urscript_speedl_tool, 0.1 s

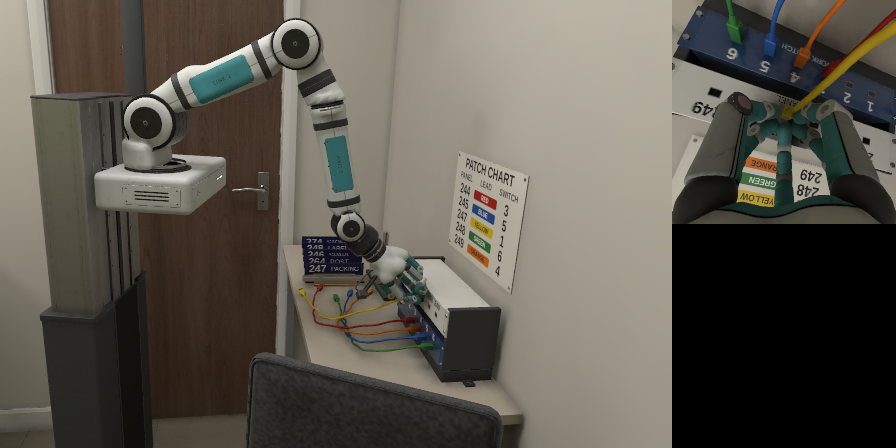R 227 499 1188, 73 68 10, 24 -39 89, 10, tips 0 -21 144, 20 3 143, 8 13 142, -2 3 136, -10 -8 140. Base. Camera 651, 1 27 96, 100 -5 0

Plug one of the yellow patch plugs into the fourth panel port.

speedl(in_tool([0.001, 0.000, -0.041, 0.00, 0.00, 0.00]), a=5)
rq_move(181)
set_thumb([0.000, 0.000, 0.000])
set_index([0.031, -0.023, 0.009])
set_middle([0.014, 0.018, 0.009])
set_ring([-0.048, 0.066, 0.015])
set_little([-0.030, 0.000, 0.008])
set_base([0.000, 0.000, 0.00])
